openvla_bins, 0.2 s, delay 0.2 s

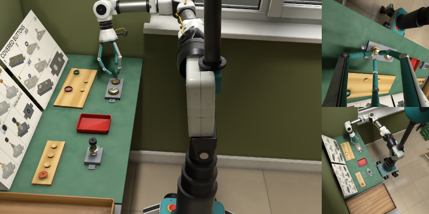R -216 -162 1894, 14 95 29, -24 32 -92, 23, tips 0 -18 199, 15 9 199, -16 9 199. Base. Camera 1120, 4 -78 -62

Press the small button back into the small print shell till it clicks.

129 134 130 128 128 127 24 128 129 128 127 128 128 130 127 127 128 128 128
